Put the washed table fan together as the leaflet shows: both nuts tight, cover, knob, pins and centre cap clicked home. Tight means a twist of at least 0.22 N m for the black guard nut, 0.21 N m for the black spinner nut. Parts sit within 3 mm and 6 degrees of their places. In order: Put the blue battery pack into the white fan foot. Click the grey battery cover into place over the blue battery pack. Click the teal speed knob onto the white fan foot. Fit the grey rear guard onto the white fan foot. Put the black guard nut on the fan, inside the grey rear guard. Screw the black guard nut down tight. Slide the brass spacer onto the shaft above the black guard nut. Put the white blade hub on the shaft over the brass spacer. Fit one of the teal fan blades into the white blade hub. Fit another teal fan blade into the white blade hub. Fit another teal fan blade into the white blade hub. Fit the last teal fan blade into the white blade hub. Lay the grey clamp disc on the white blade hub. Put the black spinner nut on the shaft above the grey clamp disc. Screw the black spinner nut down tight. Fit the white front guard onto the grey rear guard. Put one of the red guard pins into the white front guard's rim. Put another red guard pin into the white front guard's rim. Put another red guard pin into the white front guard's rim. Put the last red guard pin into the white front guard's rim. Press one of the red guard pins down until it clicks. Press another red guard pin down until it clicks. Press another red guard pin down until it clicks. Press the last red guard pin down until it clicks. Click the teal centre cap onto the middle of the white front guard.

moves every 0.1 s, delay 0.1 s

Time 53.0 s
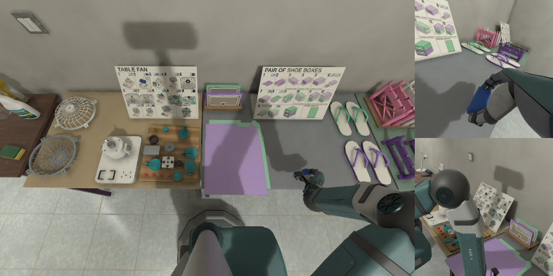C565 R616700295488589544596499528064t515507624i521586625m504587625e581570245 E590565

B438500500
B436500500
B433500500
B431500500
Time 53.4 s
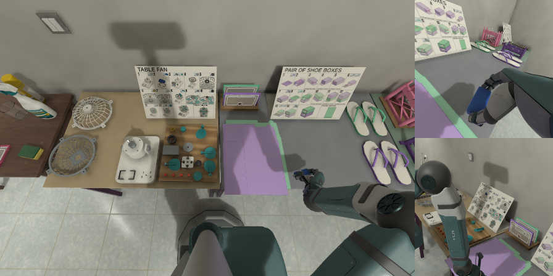C565 R616700295488589544596499528064t515507624i521586625m504587625e581570245 E590565

B430500500
B428500500
B427500500
B426500500
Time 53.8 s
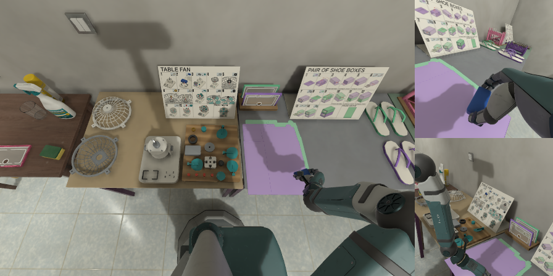C565 R616700295488589544596499528064t515507624i521586625m504587625e581570245 E590565

B424500500
B424500500
B423500500
B423500500
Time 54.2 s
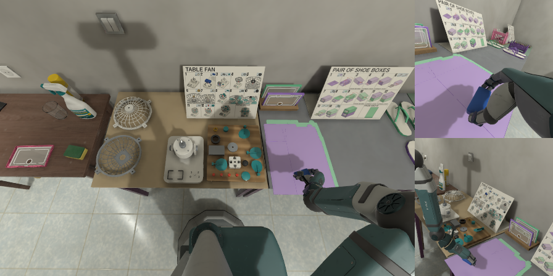C565 R616700295488589544596499528064t515507624i521586625m504587625e577570245 E590565

B422500500
B422500501
B422500501
B423500500
